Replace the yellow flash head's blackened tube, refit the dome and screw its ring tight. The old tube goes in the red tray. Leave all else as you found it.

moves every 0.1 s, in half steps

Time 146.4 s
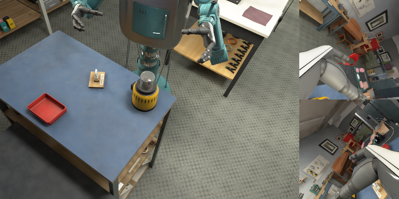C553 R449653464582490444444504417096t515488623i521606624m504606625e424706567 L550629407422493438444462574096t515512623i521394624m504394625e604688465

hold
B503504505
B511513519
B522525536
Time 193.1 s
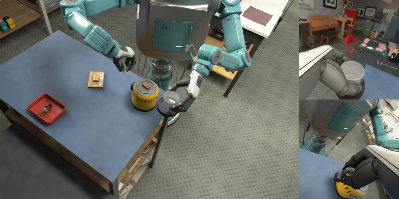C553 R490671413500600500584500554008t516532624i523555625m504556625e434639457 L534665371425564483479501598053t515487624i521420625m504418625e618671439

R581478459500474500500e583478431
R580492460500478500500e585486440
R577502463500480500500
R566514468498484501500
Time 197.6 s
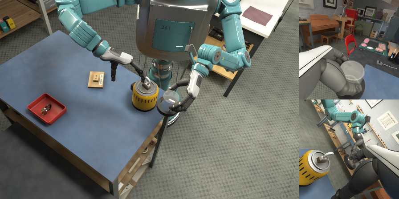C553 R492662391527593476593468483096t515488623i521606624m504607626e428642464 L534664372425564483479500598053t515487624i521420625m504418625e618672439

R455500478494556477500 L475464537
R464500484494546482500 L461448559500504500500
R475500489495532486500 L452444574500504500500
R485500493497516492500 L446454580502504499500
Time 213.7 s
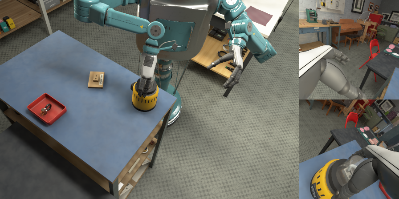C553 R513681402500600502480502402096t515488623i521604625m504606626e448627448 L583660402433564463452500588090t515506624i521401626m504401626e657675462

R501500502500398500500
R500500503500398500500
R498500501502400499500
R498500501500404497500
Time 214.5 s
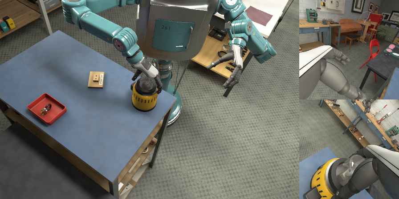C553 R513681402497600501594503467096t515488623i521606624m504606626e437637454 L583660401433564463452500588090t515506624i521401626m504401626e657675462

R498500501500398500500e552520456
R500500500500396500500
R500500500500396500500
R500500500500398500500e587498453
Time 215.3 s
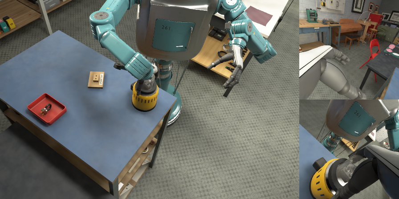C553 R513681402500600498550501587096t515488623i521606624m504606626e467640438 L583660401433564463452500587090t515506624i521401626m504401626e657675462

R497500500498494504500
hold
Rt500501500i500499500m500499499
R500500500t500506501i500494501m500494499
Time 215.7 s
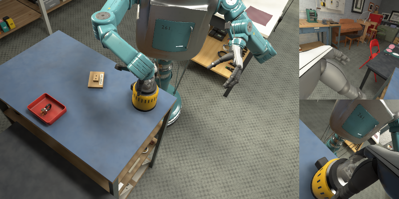C553 R512681402499600498548503588096t515488623i521605624m504606625e467640438 L583660401433564463452500588090t515506624i521401626m504401626e657675462

Rt500511501i500489501m500488500
Rt500509501i500491500m500487500
R500500500500502500500t500507500i500505498m500494500
R499500498500506500500t500502500i500505499m500499500
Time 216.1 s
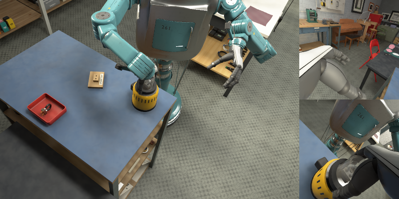C553 R512681402498600497548503588083t515498624i521597626m504595625e467640438 L583660402433564463452500588090t515506624i521401626m504401626e657675462

R499500498500510500500t500513501i500494501m500496500
R500500500500530500500t501524501i499482502m500491500e473498507
R501500502500558500500t501531499i499479502m500487500
R501500502500582500500t501529499i499482502
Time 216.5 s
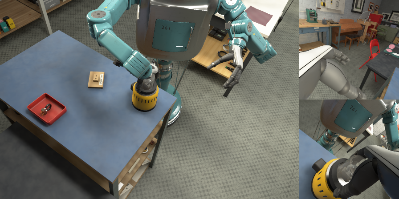C553 R512681402497600498567503574079t515501625i521595626m504596625e461640440 L583660401433564463452500588090t515506624i521401626m504401626e657675462

R501500502499594498500i499482501m500486500e415500539
R500500500499600498500t501529498m500487499
R502500499499604498500t501531498
R502500499500604500500e434482549
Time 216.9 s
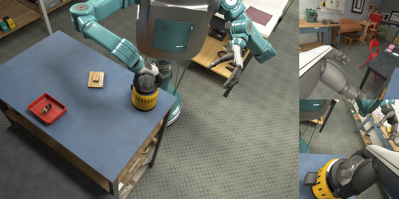C553 R512681403497600499599504511079t516501625i521595626m504595625e443639449 L583660402433564463452500588090t515506624i521401626m504401626e657675462

R502500499500602500500
R502500499499600498500t500529498
R500500497499596498500
R500500497499594498500t500528499i500484501m500488500e492464513
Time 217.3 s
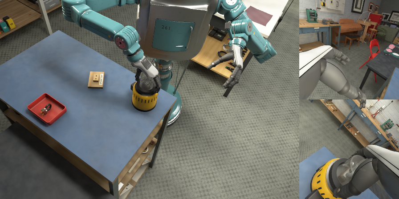C553 R513681403497600501581503442079t516501625i521595626m504595625e435634456 L583660402433564463452500588090t515506624i521401626m504401626e657675462

R500500497500594500500
R500500497500596500500t500527499i500485501m500489500
R500500497499598498500i499485501
R499500496499594498500
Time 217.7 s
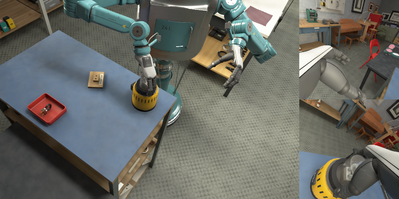C553 R513681403499600502525502403079t516501625i522595626m504595625e440628454 L583660402433564463452500588090t515506624i521401626m504401626e657675462

R499500496499570498500e545484470
R500500497500546500500
R499500498500536500500
R499500498500534500500
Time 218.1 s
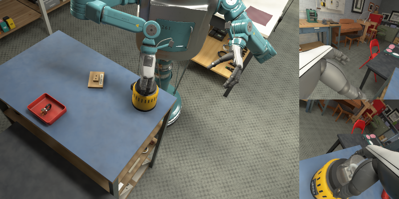C553 R513681402500600502484502401079t516501625i521594626m504595625e447626449 L583660402433564463452500588090t515506624i521401626m504401626e657675462

R499500498500534500500
R498500497500534500500
R498500497500532500500
R499500498500528500500e526492489
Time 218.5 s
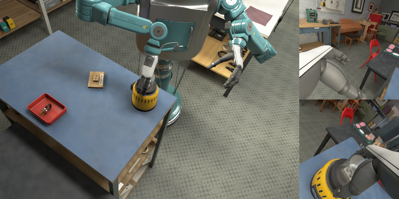C553 R513681402501600502460502408079t516501625i521594626m504594625e453625446 L583660402433564463452500588090t515506624i521401626m504401626e657675462

R499500498500526500500
R499500498500526500500
R499500498500528500500
R499500498500524500500
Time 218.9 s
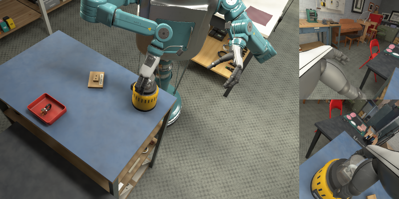C553 R513681402501600502443502418079t516501625i521594626m504595625e457624444 L583660401433564463452500588090t515506624i521401626m504401626e657675462

R499500498500514500500
hold
hold
Rt500518501i500491501m500493500
Rt500504500i500498500m500498500
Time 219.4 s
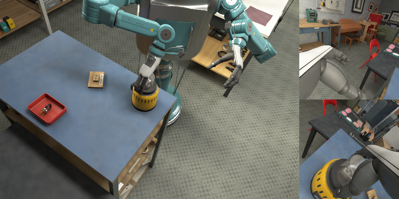C553 R513681402501600501438502422080t515500625i521594626m504595626e459625443 L583660401433564463452500588090t515506624i521401626m504401626e657675462

R499500498500498500500t500499500i500501500m500501500
R499500498500496500500t500499500i500502500m500502500
R500500500500492500500t500499500i500502500m500503500
R500500500500484500500t500499500i500503500m500503500
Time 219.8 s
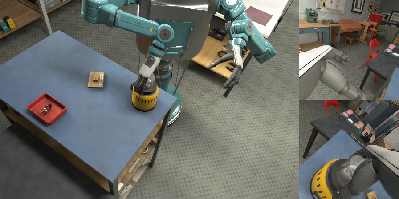C553 R513681402501600501441502419085t516497624i521597626m504597626e458625443 L583660401433564463452500588090t515506624i521401626m504401626e657675462

R500502500500460500500t500494500i500506499m500507500
R500500503500434500500t499489498i500507499m500509500e448498527
R500500503502414499500t500492499i500506499
R500500503502404499500t500497499
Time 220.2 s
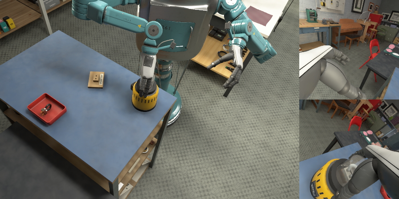C553 R513681402500600502489502401096t515487623i522605624m504606626e448625448 L583660401433564463452500588090t515506624i521401626m504401626e657675462

R500500503500400500500
R500500503500400500500e443520541
R500500500500402500500i500502499
R499500498502406499500
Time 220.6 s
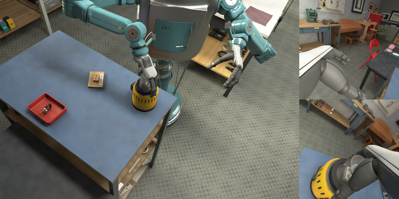C553 R513681403497600501557503418096t516487623i521603625m504606626e437629456 L583660402433564463452500588090t515506624i521401626m504401626e657675462

R499500498502408499500t499501500
R499500498500408497500
R497500500502406499500
R499502498502402499500i500505499e534528466
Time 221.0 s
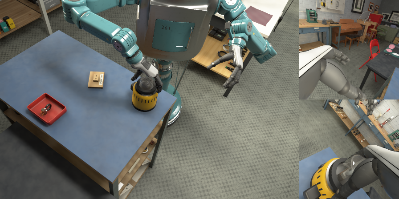C553 R512681403496600499596503473096t515487622i521602625m504606626e436635455 L583660402433564463452500588090t515506624i521401626m504401626e657675462

R502502499503400500500i500506498
R500500500503400500500t500502500i500505498
R501500502503398500500i500501500e578510447
R501502502503398500500
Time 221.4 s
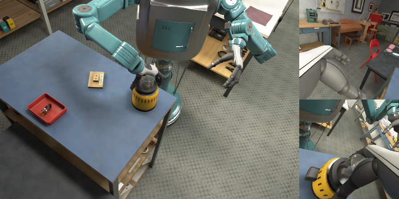C553 R512681402497600498589503545096t515488622i521607624m504606626e448639446 L583660401433564463452500587090t515506624i521401626m504401626e657675462

R503500500503404500500t500500499
R503500500503412500500t500498499i500499501e584494467
R504500502501436502500t499496498
R504500502501470502500
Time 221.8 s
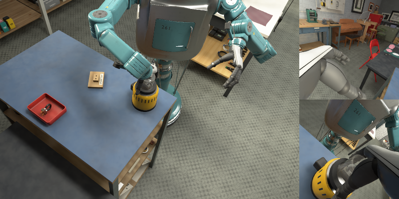C553 R512681402499600497554503584096t515485620i521605624m504606626e464639439 L583660401433564463452500588090t515506624i521401626m504401626e657675462

hold
hold
Rt500503502i500499500
Rt500505504m500494500
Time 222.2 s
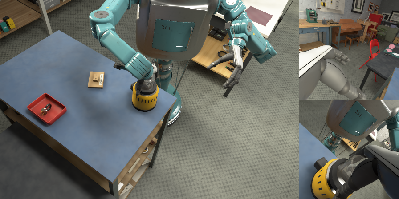C553 R512681402499600498553502585096t515485621i521602625m504606626e465639438 L583660401433564463452500588090t515506624i521401626m504401626e657675462

R501500502501500502500i500501500m500488500
R501500502501502502500t500503502
Rt500502501m500489500
R501500502500506500500t500507502i500498500m500501500
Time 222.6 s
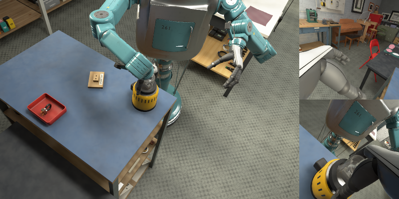C553 R512681403498600498554502584094t515489624i521603625m504595626e466639438 L583660401433564463452500588090t515506624i521401626m504401626e657675462

R500500500500516500500t500519504i500490503m500498500
R500500500498542501500t500529504i499483503m500494500
R502500499498568501500t501528502i499484502m500491500e437500525
R501502502500588500500t501527501i499482501m500488499
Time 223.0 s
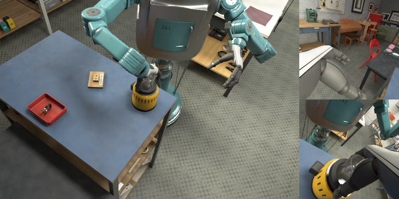C553 R512681403497600498581504559081t515500626i521596627m504595626e458639441 L583660401433564463452500588090t515506624i521401626m504401626e657675462

R501502502500598500500
R503500500499600498500e418490551
R502500499499600498500
R502500499499600498500
